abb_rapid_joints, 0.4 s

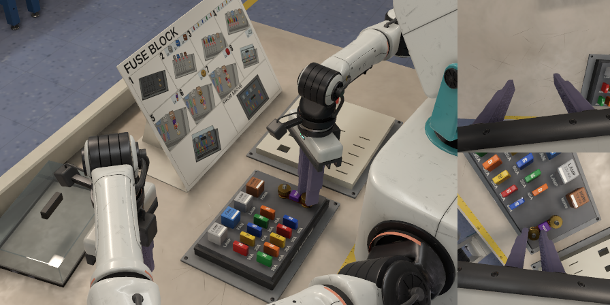R joints 82 31 -82 122 -93 97 32, 339 -84 46, 0 0 -100, 86 -52 0, 23. L joints 135 67 -124 113 -72 91 60, 391 334 146, 0 -1 -100, 32 -95 0, 80. Torso joints 301. Base. Camera -100 726 953, 46 -59 -66, -79 -62 0
T_ROB_R: MoveAbsJ [82.4,30.6,-82.0,122.3,-93.3,97.0,32.2], vmax, fine, tool0;
T_ROB_R: g_MoveTo 23.0;
T_ROB_L: MoveAbsJ [135.2,66.9,-124.3,113.3,-71.6,91.0,59.9], vmax, fine, tool0;
T_ROB_L: g_MoveTo 80.3;
Set_torso [301.0];
Set_base [0.0,0.0,0.0];

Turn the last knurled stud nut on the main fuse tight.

T_ROB_R: MoveAbsJ [82.5,30.4,-81.5,122.2,-93.0,97.3,83.7], vmax, fine, tool0;
T_ROB_R: g_MoveTo 0.1;
T_ROB_L: MoveAbsJ [135.4,66.8,-124.1,113.1,-71.3,91.3,59.9], vmax, fine, tool0;
Set_torso [298.3];
